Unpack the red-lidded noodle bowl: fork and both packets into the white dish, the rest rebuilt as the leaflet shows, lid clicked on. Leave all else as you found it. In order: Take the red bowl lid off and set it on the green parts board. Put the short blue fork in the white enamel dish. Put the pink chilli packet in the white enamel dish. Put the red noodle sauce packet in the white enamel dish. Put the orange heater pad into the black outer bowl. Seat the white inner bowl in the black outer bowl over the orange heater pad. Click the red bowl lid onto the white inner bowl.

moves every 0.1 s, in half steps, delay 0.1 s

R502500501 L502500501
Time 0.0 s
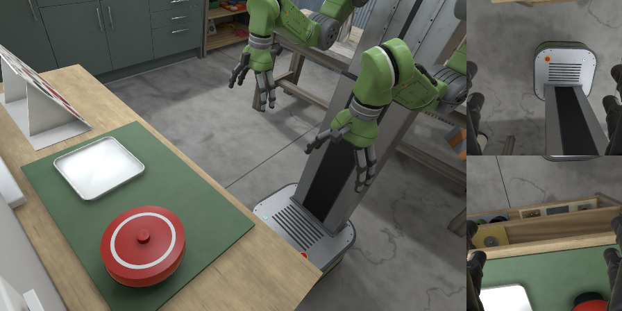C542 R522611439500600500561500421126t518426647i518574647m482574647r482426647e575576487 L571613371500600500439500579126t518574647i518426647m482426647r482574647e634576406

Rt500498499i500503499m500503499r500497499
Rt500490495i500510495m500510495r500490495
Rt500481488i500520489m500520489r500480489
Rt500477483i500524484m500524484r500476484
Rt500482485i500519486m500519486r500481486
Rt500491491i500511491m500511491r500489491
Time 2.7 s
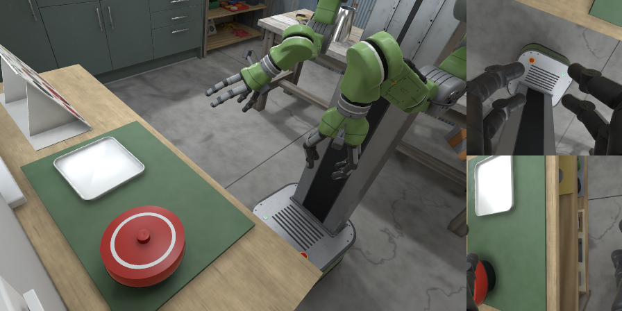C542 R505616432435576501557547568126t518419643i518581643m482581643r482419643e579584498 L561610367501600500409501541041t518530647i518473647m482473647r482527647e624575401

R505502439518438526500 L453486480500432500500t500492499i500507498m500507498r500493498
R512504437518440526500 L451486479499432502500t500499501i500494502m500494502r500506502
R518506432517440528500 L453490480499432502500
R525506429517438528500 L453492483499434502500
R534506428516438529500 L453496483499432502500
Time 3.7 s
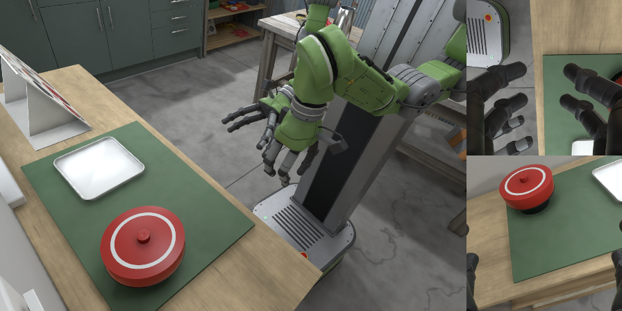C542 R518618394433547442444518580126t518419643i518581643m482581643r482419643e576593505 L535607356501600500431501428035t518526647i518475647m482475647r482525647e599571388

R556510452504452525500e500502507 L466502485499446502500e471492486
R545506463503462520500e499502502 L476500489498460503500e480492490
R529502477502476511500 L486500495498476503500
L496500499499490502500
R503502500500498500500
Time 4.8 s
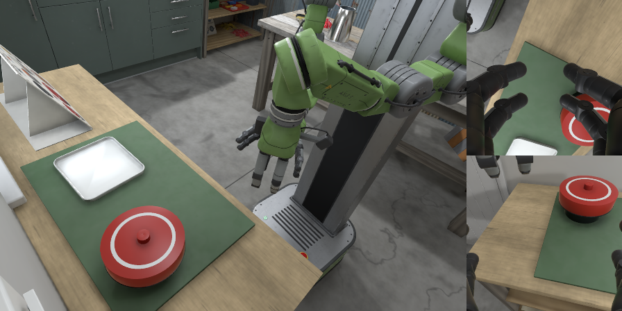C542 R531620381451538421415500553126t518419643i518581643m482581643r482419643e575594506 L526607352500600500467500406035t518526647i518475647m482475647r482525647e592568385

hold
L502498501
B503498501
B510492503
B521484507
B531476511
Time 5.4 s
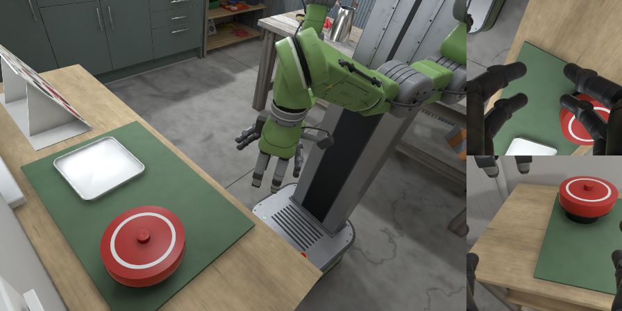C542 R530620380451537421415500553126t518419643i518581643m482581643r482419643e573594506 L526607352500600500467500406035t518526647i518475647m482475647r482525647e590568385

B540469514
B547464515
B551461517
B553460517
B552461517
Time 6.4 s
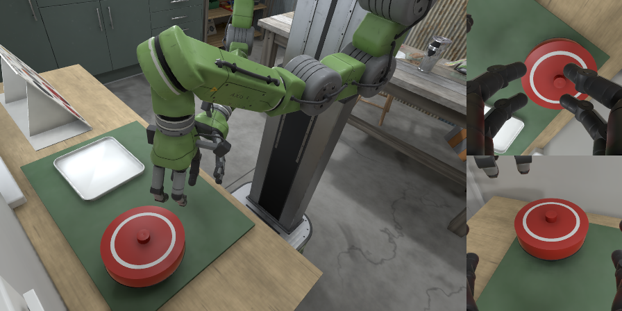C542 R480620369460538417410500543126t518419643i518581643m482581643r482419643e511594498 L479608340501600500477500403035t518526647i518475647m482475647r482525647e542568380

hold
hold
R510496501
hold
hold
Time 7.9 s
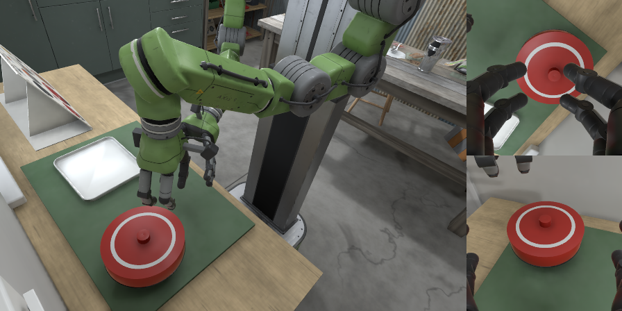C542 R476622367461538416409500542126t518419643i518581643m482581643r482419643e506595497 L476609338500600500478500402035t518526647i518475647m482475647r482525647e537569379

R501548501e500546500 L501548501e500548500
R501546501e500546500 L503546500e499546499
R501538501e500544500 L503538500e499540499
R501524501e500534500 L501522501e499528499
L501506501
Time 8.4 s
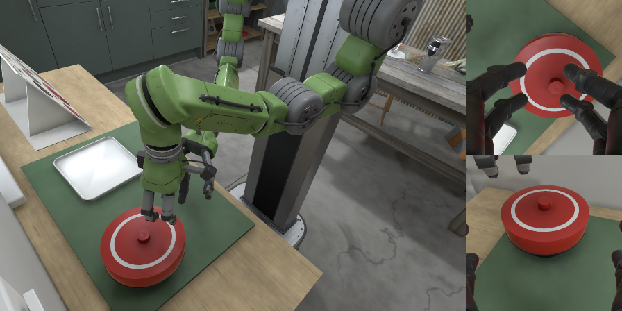C542 R476634367461538416409500542126t518419643i518581643m482581643r482419643e506606497 L476621338500600500478500402035t518526647i518475647m482475647r482525647e537582379

hold
hold
hold
hold
R497522494494500503500 L497504500500488500500
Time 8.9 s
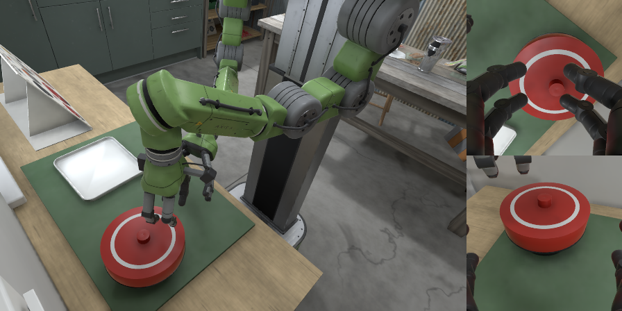C542 R476635367461538416409500543126t518419643i518581643m482581643r482419643e506608497 L476622338500600500478500402035t518526647i518475647m482475647r482525647e537583379

R493548487489500506500e501514496 L490508499500472500500e491500497
R490572482485500507500e501512493 L484512499500456500500e486504495
R488580481483500509500e500508486 L480514498500446500500e483512492
R491576480485500507500e499506480 L479516499500440500500e480520492
R495560485486498506500e499504477 L477516498499438501500e480520492
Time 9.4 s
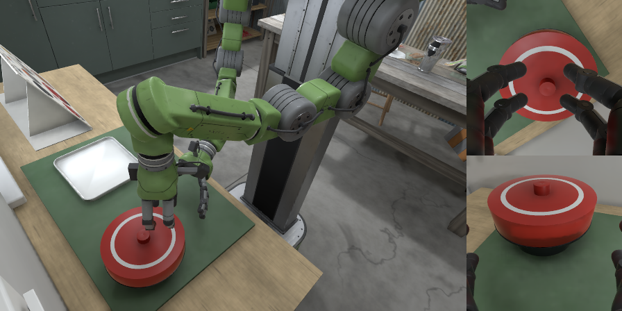C542 R474650363459526413410500543126t518419643i518581643m482581643r482419643e506611493 L472625338501600500512500401035t518526647i518475647m482475647r482525647e534584378

R498532490 L477516498499436501500
L477518498499436501500
L477516498500436503500
L477516498500436503500
R501500501 L480516498500438500500
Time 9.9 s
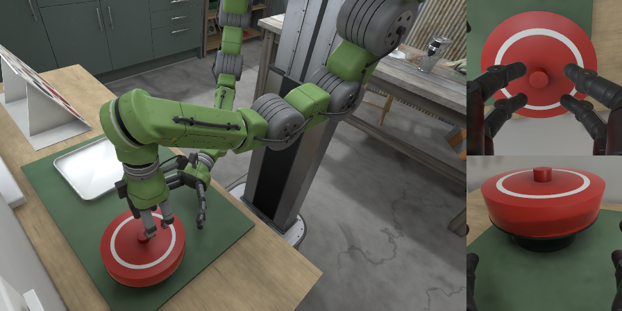C542 R473655361459521411409500542126t518419643i518581643m482581643r482419643e506613488 L466630337500600500564500424035t518526647i518475647m482475647r482525647e529589376

L480516498500442500500
L484512499499452501500
L489508500499466501500
L496504502499482501500
L500500500
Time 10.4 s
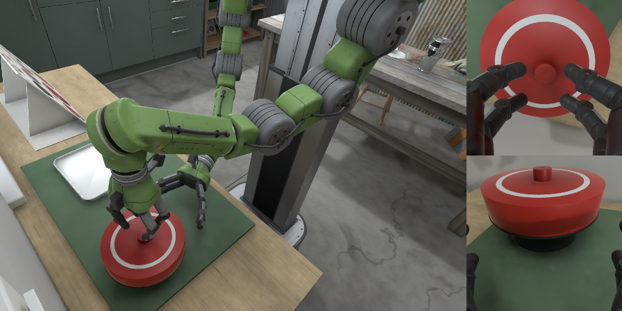C542 R473656361459521411409500542126t518419643i518581643m482581643r482419643e506613488 L461634336501600500590499457035t518526647i518475647m482475647r482525647e525592374

hold
hold
hold
L501514501501500501500
L503530500
L503538500
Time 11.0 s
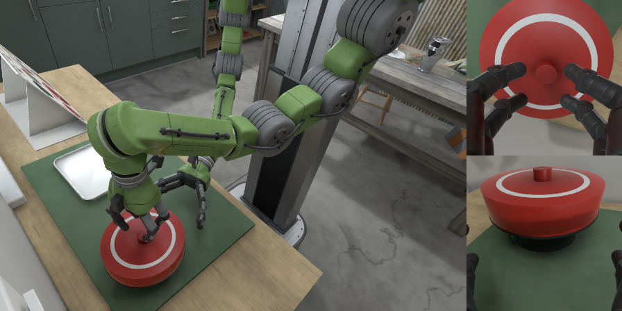C542 R473656361459521411409500542126t518419643i518581643m482581643r482419643e506613488 L461636336500600500591500458035t518526647i518475647m482475647r482525647e525593374

L503536500
L501532501
L501528501
L501516501
hold
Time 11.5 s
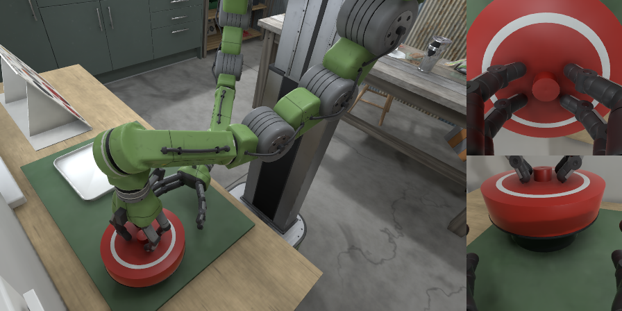C542 R473656361459521411409500542126t518419643i518581643m482581643r482419643e506613488 L461644336500600500591500458035t518526647i518475647m482475647r482526647e526597375

Lt500494500i500506500m500505500r500495500
L503504500
Lt500494500m500506500
Lt500494500i500506500m500506500r500494500
Lt500494500i500506500m500506500
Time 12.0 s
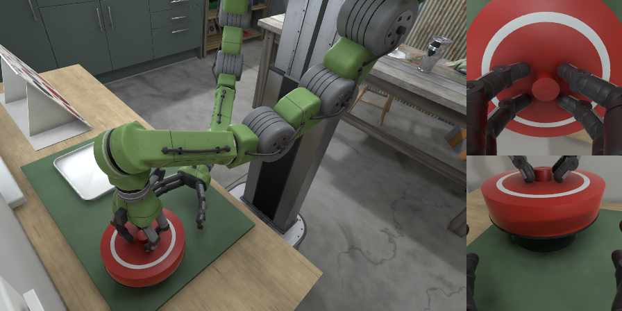C542 R473656362459521411409500542126t518419643i518581643m482581643r482419643e506613488 L461644336499600500591500458024t518520647i518479647m482480647r482524647e526597375

Lt500494500i500506500m500506500r500494500
Lt500494500i500506500m500506500r500494500
Lt500495500i500506500m500506500r500494500
Lt500494500i500506500m500506500r500493500
Lt500494499i500506499m500506499r500493499
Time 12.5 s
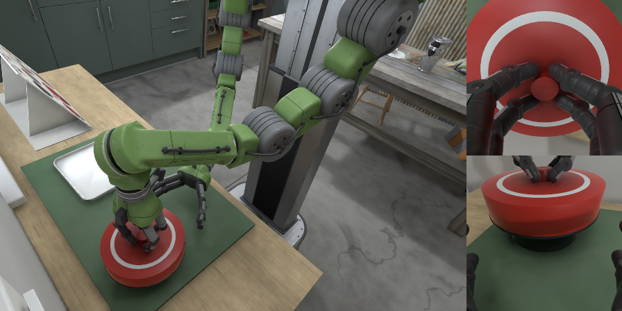C542 R473656361459521411409500542126t518419643i518581643m482581643r482419643e506613488 L461644335500600500591500458007t518511647i518487647m482489647r482521647e526597375

Lt500494499i500506499m500506499r500493499
Li500501499m500506499r500493499
Lr500494500
Lr500495500
Lr500495500
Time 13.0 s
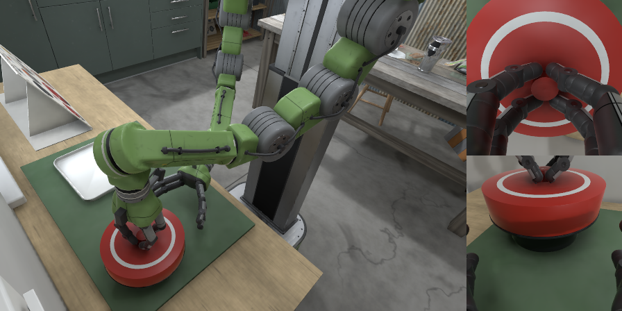C542 R473656361459521411409500542126t518419643i518581643m482581643r482419643e506613488 L461644336500600500591500458002t519509648i518490647m482492647r482513647e526597375

Lr500494500
Lt500497499i500501500r500498499
Lt500493497i500507497m500510496r500492496
Lt500489494i500514494m500516492r500487493
Lt500486493i500516492m500519490r500484492
Li500514493
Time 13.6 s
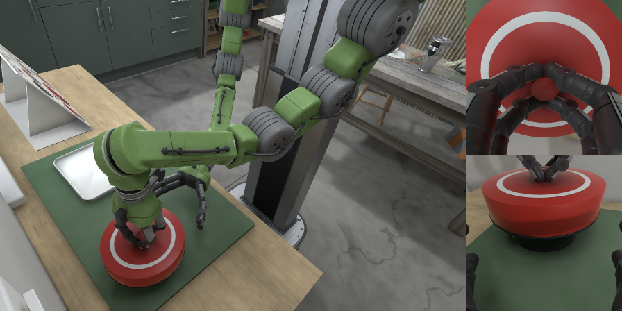C542 R473656361459521411409500542126t518419643i518581643m482581643r482419643e506613488 L461644336499600500591501458000t519506646i518493645m482494646r482508646e526597375

Lt499489495m500516492
L503502503
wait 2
R497504492499500501500 L498496493510500495500
R492510482 L494490483518500490500
R489514476496500502500 L491486475521500490500
R489514476 L491486478520500491500
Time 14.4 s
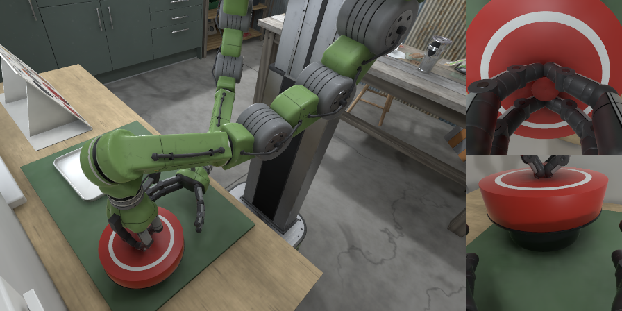C542 R472657359459520411409500542126t518419643i518581643m482581643r482419643e506614486 L460643334504600508591500458000t519505646i518493645m482495646r482507645e523593371

R491512478496500502500 L495490485514500494500
R490510479
R487510473
R485508466 L503496503
R483508459
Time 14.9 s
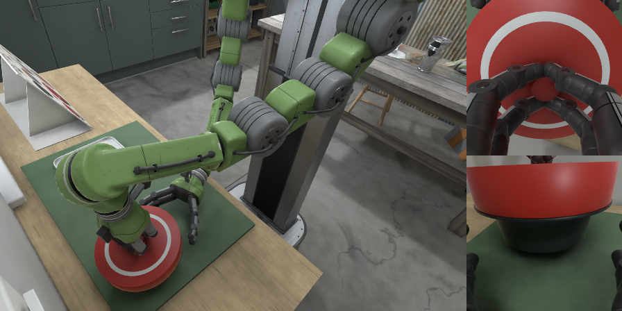C542 R468660352459517411409500542126t518419643i518581643m482581643r482419643e505619479 L459642331507598516591500458000t519505646i518493645m482496646r482507645e518585365

R481510459
R481508459
R482504461
R488494472
R493486485
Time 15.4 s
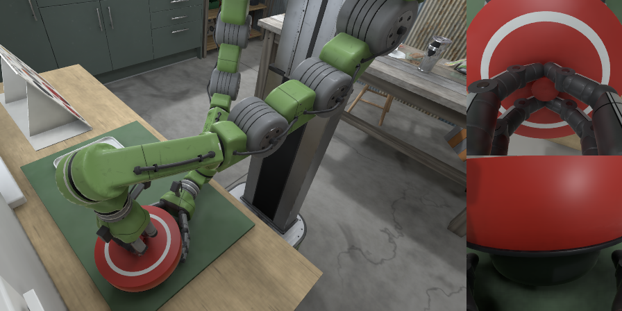C542 R464662341459517411409500542126t518419643i518581643m482581643r482419643e503620468 L459642331507598516591500458000t519505646i518493645m482496646r482507645e518585365

R497488494
hold
hold
Rt500508504i500496502m500497502r500503502
Rt500513504i500491504m500491504r500509504
Rt500515503i500487504m500487504r500513504
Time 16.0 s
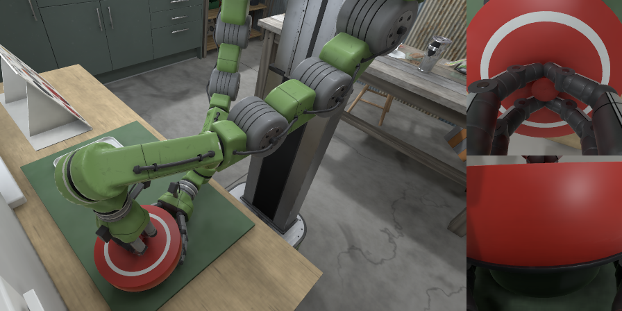C542 R463661340459517411409500542126t518420644i518581643m482580643r482420643e503620466 L459641331507598516591500458000t519505646i518493645m482495646r482507645e518585365

Rt500503501i500489503m500488502r500512502
Rt501495498i500502499m500494500r500506500
Rt501500501i500498502m500494502r500505502
Rt501509504i500488505m500484505r500517505
Rt500517505i500475507m500471505r500529505
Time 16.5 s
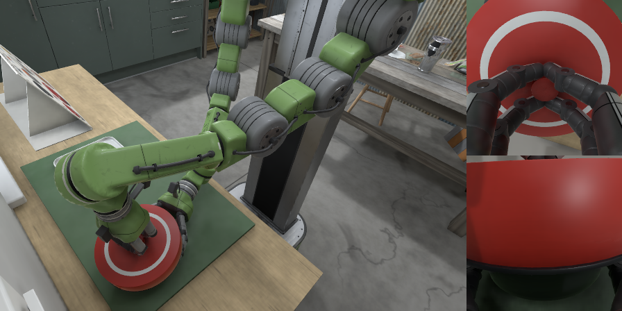C542 R463661340459517411409500542126t518422644i518577644m482570646r482430646e503620466 L459641331507598517591500458000t519505646i518493645m482495646r482507645e518585365

Rt500518505i500472507m500468504r500532504
R500496500r500532504
hold
hold
R500498500 L503496503
L503492503
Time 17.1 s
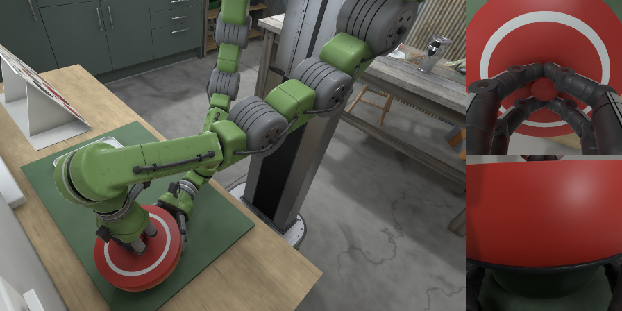C542 R463661340459517411409500542126t518427646i518573646m482567647r482433647e503620466 L459641331507598516591500458000t519505646i518493645m482495646r482507645e518585365

R500502500 L501488501
L501486501
R500506503 L501484501
R502510504 L500482500
R500514506 L500480500
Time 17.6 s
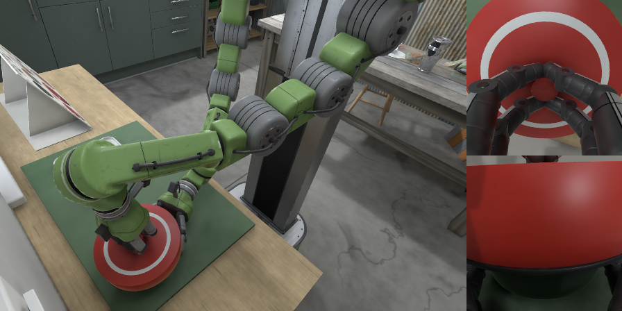C542 R463660339459516410409500542126t518427646i518572646m482566647r482433647e503620466 L459640331508598516591500458000t519505646i518493645m482495646r482507645e518584365

R500514506 L500480500
Lt499492496i500511495m500513494r500489495
Lt499491496r500488495
L500498500
Li500512495m500514493
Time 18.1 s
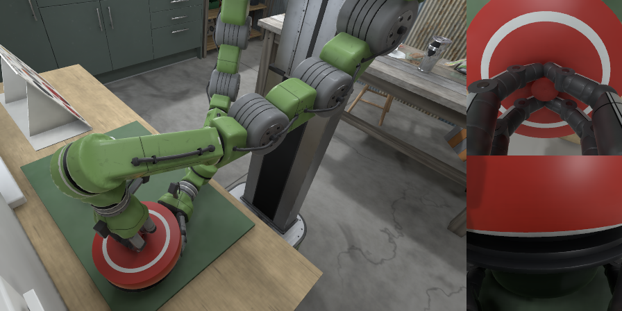C542 R463661340459517410409500542126t518427646i518572647m482566647r482433647e503620466 L459637331507598516591500458000t519505646i518493645m482495646r482507645e517583364

Lm500515493r500487494
Rt500511503i500483504m500478503r500523503 Lt499490495i500513494m500515492
R501502501t500504501i500494502m500493502r500508502 Lm500516492r500486493
R502502504t500499500i500501500m500501500r500499500 Li500514493
Rt500499500i500501500m500501500r500499500
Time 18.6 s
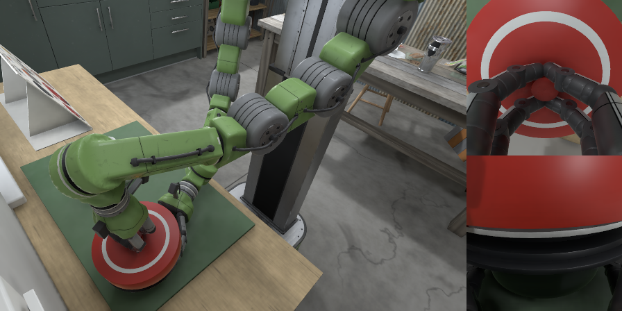C542 R463662340459517411409500542126t518426646i518573646m482567647r482432647e503620466 L459637330507598516591500458000t519505646i518493645m482496646r482507645e517583364

Rt500498500i500502500m500502500r500498500
Rt500498500i500502499m500502500r500498500
R501500501503502500500t500495498i500505497m500507498r500493498 L503496503499500501500
Rt500489494i500511493m500513495r500488495 L501490501494500503500
R501500501503500500500t500484489i500518487m500517491r500484491 L501484501492500503500
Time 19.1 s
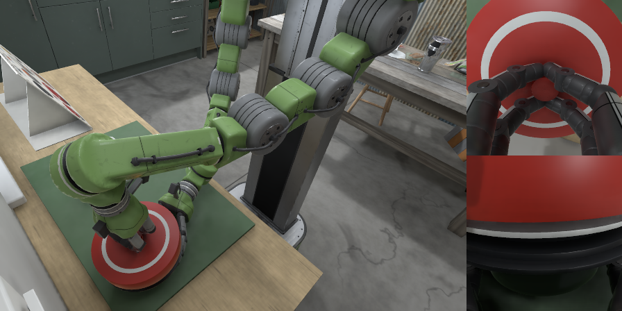C542 R463662340458518411410500543126t518421644i518577644m482573646r482426646e503620466 L459637330507599516591501458000t519505646i518493645m482496646r482507645e517583364

R501500501503500497500t500481483i500524482m500519488r500481488 L501478501490500505500
R501502501503500497500t500479478i500527479m500521487r500480487 L501478501489500506500
Rt500482480i500520484m500516490r500484490 L501478499489500506500
R500504503503500500500t500493494i500507494m500509494 L501480499490500505500
R500502503504500498500t500496498i500494505m500503497 L501478499490500505500
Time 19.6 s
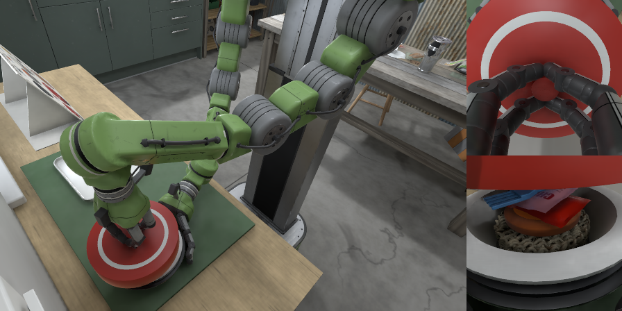C542 R463663340458520411409500543126t518401627i518610622m482600630r482399630e503619465 L458632330502600506591501458000t519505646i518493645m482496646r482507645e520586368

Rt500498499i500494505 L500480500490500505500
R501500501t500499499 L501486501493500502500
Ri500500499
Ri500502497
R504498504i500502495
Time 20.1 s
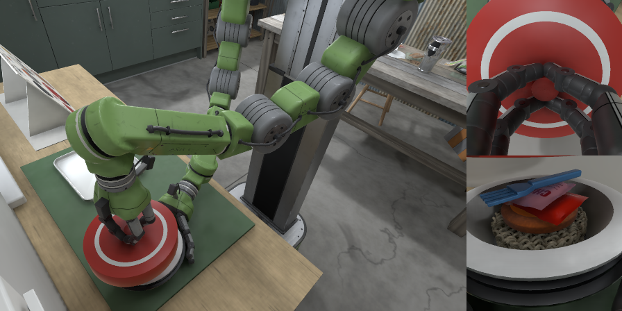C542 R463663341458522412410500543126t518400627i518600632m482602629r482398629e503618465 L458629329500600500591500458000t519505646i518493645m482496646r482507645e521587369

R513490521501500499500t500499500i500503494
R522482543i500503493
R530472564503500500500i500504495
R536468575504500498500i500503496
R536466581504500498500
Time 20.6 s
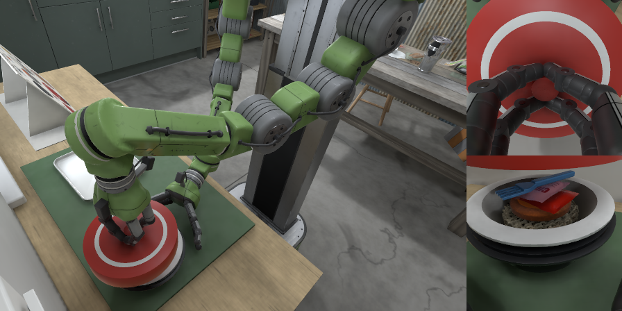C542 R468660351459525412409500543126t518399627i518599632m482601629r482398629e504614474 L458629329500600501591500458000t519505646i518493645m482496646r482507645e521586369

R529464580503504497500
R508466571500524497500
R486466558496548496500i500504496
R469466550496564493500
R458468551495570490500
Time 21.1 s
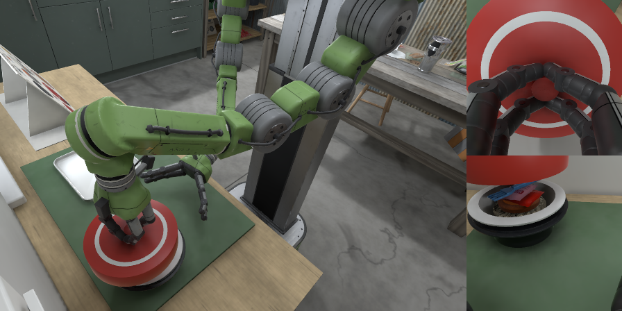C542 R469651369442527423421503561126t518399627i518598633m482601629r482398629e504605489 L458629329500600501591500458000t519505646i518493645m482496646r482507645e521586369

R455468551495572487500
R453466552497572486500
R452464551498572482500
R450466549498572476500
R449466548498568470500
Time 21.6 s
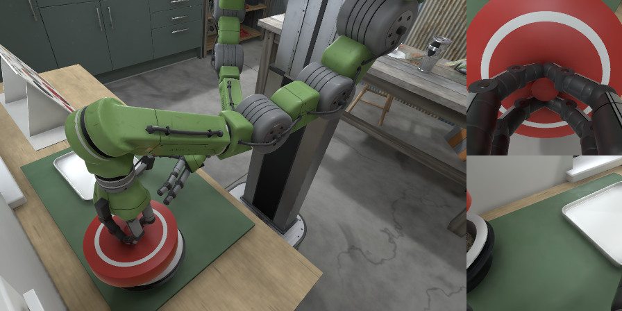C542 R456643384412537469472512595126t518399627i518598633m482601629r482398629e504603479 L458629329500600501591500458000t519505646i518493645m482496646r482507645e521586369

R445466547496566466500 L502500504
R442466547495564465500 L508500524
R440468545492562462500 L514500549
R440468545489560459500 L519500579
R438468546486558457500e465478444 L524500600
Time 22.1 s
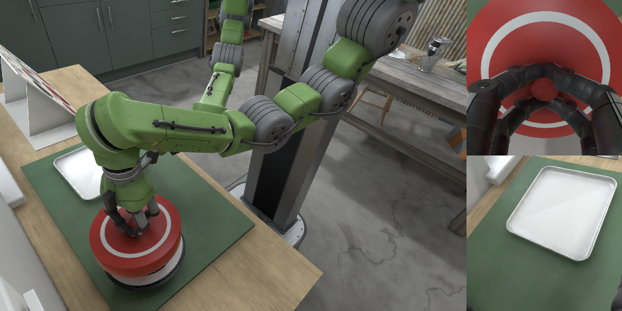C542 R441636396424564514531516594126t518399627i518598633m482601629r482398629e503597465 L460629336500600500591500458000t519505646i518493645m482496646r482507645e523589372

R438470546482554455500e455486449 L527502611500500500500
R435472543476550453500 L529502615
R432476543472544451500 L529504618
R430476544468540453500 L527504617
R435478543463536457500 L527504614
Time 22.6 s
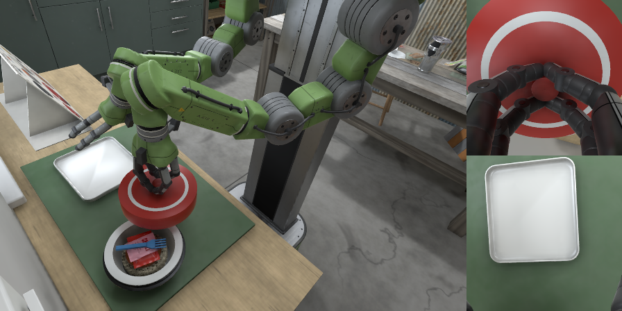C542 R425631408468592524573508568126t518399627i518598633m482601629r482398629e491591454 L466630365499600500591501458000t519505646i518493645m482496646r482507645e533595388

R440480540461530460500 L526502607
R456484532467522468500 L522502587
R470488523475516479500 L517500563
R486494512487510490500 L511500532
hold
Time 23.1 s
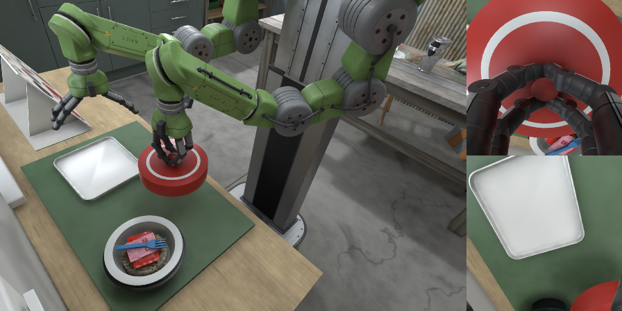C542 R413627415499600500588500548126t518399627i518598633m482601629r482398629e477586455 L471631387499600500591500458000t519505646i518493645m482496646r482507645e542597398

hold
L503498500
hold
R501498501
Rt500502501i500503497m500500501r500501501
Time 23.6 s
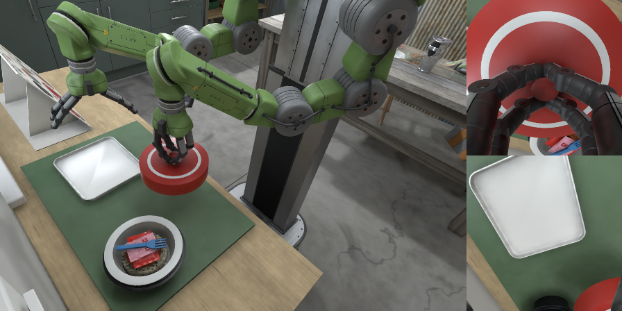C542 R413627415500600500588500548126t518399627i518598633m482601629r482398629e476586455 L471631387500600500591500458000t519505646i518493645m482496646r482507645e542596398

Rt500508507i500496502m500493506r500508506
Rt500517513i500486508m500482512r500518512
Rt500523516i500481510m500475515r500524515
Rt500520513i500482509m500479512r500521512
Rt500511507
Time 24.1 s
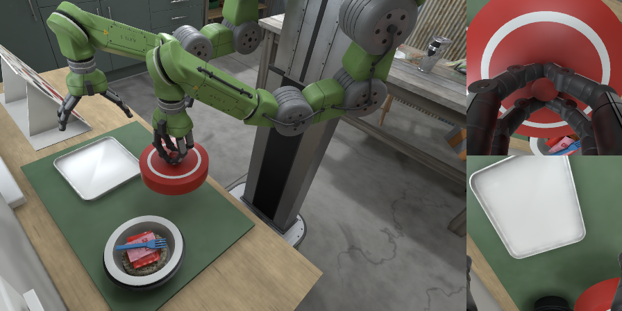C542 R413627415500600500588500548126t518419642i518581643m482583642r482417642e476586455 L471631387500600501591500458000t519505646i518493645m482496646r482507645e542596399

hold
Li500513494m500515492
Ri500499500
Rt500506500i500494500m500494500r500506500 L503512500
Rt500511500i500489500m500489500r500511500 L503536500e506516500
Rt500511500i500489500m500489500r500511500 L503560500m500516492e511524503
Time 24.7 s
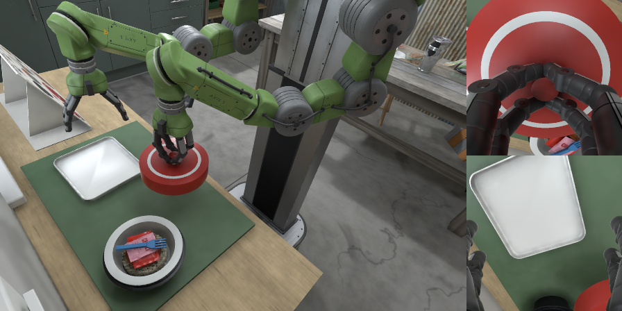C542 R413627415500600500588500548126t518427647i518572647m482572647r482428647e476586455 L471632387500600501591500458000t519505646i518493645m482496646r482507645e542597399

Rt500509499i500489499m500489499r500511499 L501578501
Rt500506500i500489500m500489500r500511500 L501584501
Rt500505500i500489500m500489500r500511500 L501578501
R503498500t500505500i500488500m500488500r500512500 L503564500
Rt500507500i500489498m500488498r500512498 L503544500
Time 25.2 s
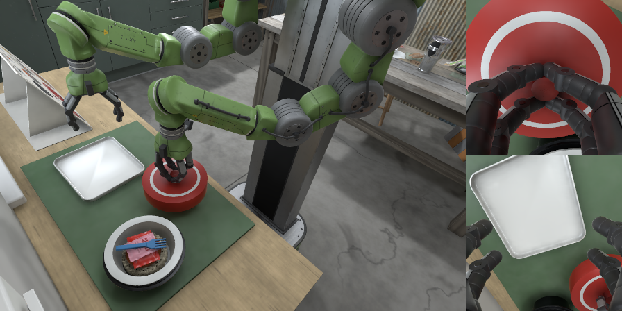C542 R413627415499600500588501548096t518442647i518554647m482554647r482446647e476586455 L471651387501600501591500458000t519505646i518493645m482496646r482507645e545606399

Rt500508499i500489493m500488493r500512493 L503526500t499493496i500511495m500512494r500489495
Rt500509500i500488487m500488487r500512487 L503518500t499506499i500497499m500497498r500502499
Rt500509498i500488486m500488486r500512486 L501510501t499518501i500482501m500481501r500517501
Rt500509494i500489491m500490491r500511491 L503506500t499522501i500477502m500475501r500522501
Rt500509491i500489496m500490496r500510496 Lt499525502i500479502m500474502r500523502
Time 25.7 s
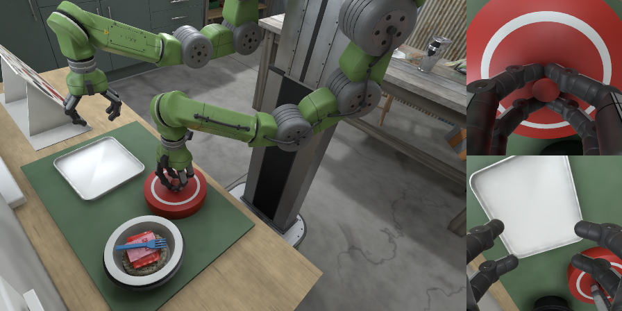C542 R413627415499600500588501548063t518455646i518534635m482533635r482466635e476586455 L471658387500600500591500458004t519509645i518490645m482492645r482510645e546609399

Rt500510487i500490499m500491499r500509499 Lt500519501i500487501m500479501r500518501
Rt500511489i500494499m500494499r500506499 Lt500513500i500492501m500485500r500513501
Rt500509494i500494500m500495500r500505500 L504498501t500502500i500495500r500509500
Rt500507498m500496500r500504500 L504496501t500495500
Rt500506500 L504494501t500493500i500498500m500505500r500503500
